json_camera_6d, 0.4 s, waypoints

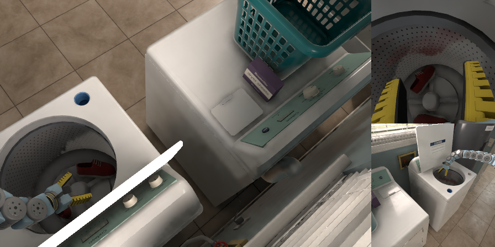R -380 225 1214, 39 -21 90, 73 66 -17, 81. Base. Camera 2139, 10 -35 -93
{"arm": {"position": [-0.380, 0.225, 1.214], "rotation": [0.553, -0.726, -0.409, 0.735, 0.657, -0.171], "gripper": 0.081}, "base": [0.000, 0.000, 0.000]}

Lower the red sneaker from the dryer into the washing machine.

{"arm": {"position": [-0.387, 0.204, 1.116], "rotation": [0.490, -0.683, -0.541, 0.731, 0.661, -0.173], "gripper": 0.081}, "base": [0.000, 0.000, 0.000]}
